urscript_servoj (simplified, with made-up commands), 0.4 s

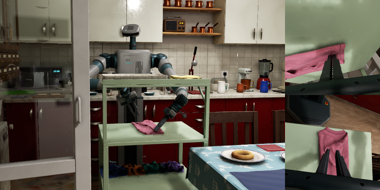R joints 65 35 -77 99 -85 73 -115, 543 -57 888, -22 46 -86, 17 88 43, 20. L joints 59 11 -48 41 86 -73 95, 775 32 823, 1 -67 -74, 99 -8 9, 3. Torso joints 750. Base. Camera 2793 -467 1301, -97 20 -12, 20 98 1
right: servoj([1.1389, 0.6083, -1.3480, 1.7287, -1.4772, 1.2802, -2.0053])
right: rq_move(216)
left: servoj([1.0256, 0.1906, -0.8436, 0.7086, 1.5013, -1.2808, 1.6607])
left: rq_move(248)
set_torso([0.750])
set_base([0.000, 0.000, 0.0000])

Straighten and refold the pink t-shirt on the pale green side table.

right: servoj([1.1701, 0.6082, -1.3579, 1.7492, -1.5058, 1.2788, -1.6152])
left: rq_move(252)
set_base([0.000, 0.000, 0.0003])
